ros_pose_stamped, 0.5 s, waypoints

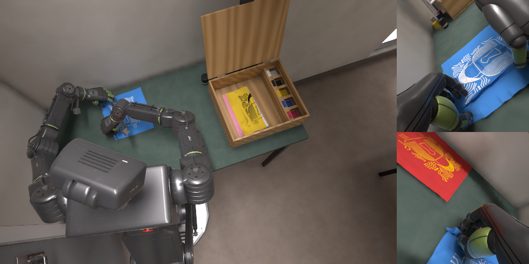R 395 172 15, 1 0 -100, -24 97 0, 0, tips 18 48 120, 22 59 125, 5 38 120, -12 48 122, -28 49 109. L 559 214 16, 0 -2 -100, -21 98 -2, 34, tips 15 -29 125, 22 -76 127, 3 -80 127, -14 -74 123, -29 -71 111. Base. Camera -58 -232 1194, 32 -1 -95, -12 -99 -3
right_pose: {position: {x: 0.3954, y: 0.1717, z: 0.0146}, orientation: {x: -0.123, y: 0.992, z: 0.001, w: 0.007}}
right_gripper: {position: 0.0000}
right_thumb: {thumb_x: 0.0178, thumb_y: 0.0480, thumb_z: 0.1198}
right_index: {index_x: 0.0215, index_y: 0.0593, index_z: 0.1248}
right_middle: {middle_x: 0.0050, middle_y: 0.0381, middle_z: 0.1202}
right_ring: {ring_x: -0.0122, ring_y: 0.0476, ring_z: 0.1218}
right_little: {little_x: -0.0279, little_y: 0.0493, little_z: 0.1089}
left_pose: {position: {x: 0.5594, y: 0.2138, z: 0.0163}, orientation: {x: 0.104, y: -0.994, z: 0.012, w: 0.001}}
left_gripper: {position: 0.0344}
left_thumb: {thumb_x: 0.0145, thumb_y: -0.0286, thumb_z: 0.1249}
left_index: {index_x: 0.0224, index_y: -0.0762, index_z: 0.1273}
left_middle: {middle_x: 0.0033, middle_y: -0.0798, middle_z: 0.1274}
left_ring: {ring_x: -0.0141, ring_y: -0.0739, ring_z: 0.1230}
left_little: {little_x: -0.0292, little_y: -0.0711, little_z: 0.1108}
base: {forward: 0.0000, left: 0.0000, turn_left: 0.000}

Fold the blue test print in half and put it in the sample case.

right_pose: {position: {x: 0.3957, y: 0.1723, z: 0.0141}, orientation: {x: -0.118, y: 0.993, z: 0.003, w: 0.009}}
right_thumb: {thumb_x: 0.0193, thumb_y: 0.0676, thumb_z: 0.1087}
right_index: {index_x: 0.0203, index_y: 0.0430, index_z: 0.1183}
right_middle: {middle_x: 0.0052, middle_y: 0.0383, middle_z: 0.1203}
right_ring: {ring_x: -0.0122, ring_y: 0.0479, ring_z: 0.1218}
right_little: {little_x: -0.0278, little_y: 0.0493, little_z: 0.1089}
left_pose: {position: {x: 0.5582, y: 0.2164, z: 0.0106}, orientation: {x: 0.104, y: -0.995, z: -0.001, w: 0.003}}
left_gripper: {position: 0.0087}
left_thumb: {thumb_x: 0.0146, thumb_y: -0.0294, thumb_z: 0.1250}
left_index: {index_x: 0.0206, index_y: -0.0578, index_z: 0.1251}
left_middle: {middle_x: 0.0034, middle_y: -0.0659, middle_z: 0.1263}
left_ring: {ring_x: -0.0124, ring_y: -0.0586, ring_z: 0.1212}
left_little: {little_x: -0.0277, little_y: -0.0621, little_z: 0.1098}
base: {forward: 0.0000, left: 0.0001, turn_left: 0.000}
